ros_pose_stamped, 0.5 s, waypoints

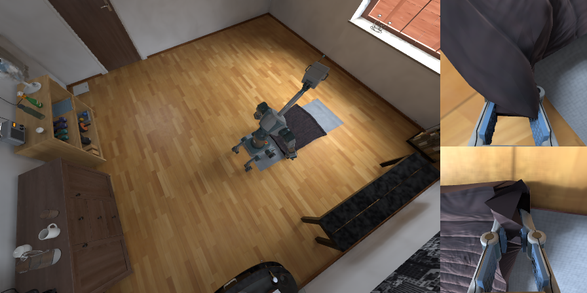R 413 -318 45, 19 1 -98, -98 -7 -19, 12. L 432 330 42, 13 -11 -98, -65 -76 0, 9. Base. Camera -823 -533 2246, 17 37 -91, 87 -49 -3
right_pose: {position: {x: 0.4133, y: -0.3179, z: 0.0451}, orientation: {x: -0.727, y: 0.680, z: -0.069, w: 0.069}}
right_gripper: {position: 0.0123}
left_pose: {position: {x: 0.4317, y: 0.3300, z: 0.0422}, orientation: {x: 0.934, y: -0.347, z: 0.082, w: 0.030}}
left_gripper: {position: 0.0090}
base: {forward: 0.0000, left: 0.0000, turn_left: 0.000}

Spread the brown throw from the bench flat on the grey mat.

right_pose: {position: {x: 0.4132, y: -0.3191, z: 0.0444}, orientation: {x: -0.727, y: 0.680, z: -0.067, w: 0.066}}
right_gripper: {position: 0.0063}
left_pose: {position: {x: 0.4311, y: 0.3294, z: 0.0416}, orientation: {x: 0.934, y: -0.347, z: 0.080, w: 0.033}}
left_gripper: {position: 0.0064}
base: {forward: -0.0008, left: 0.0000, turn_left: 0.000}
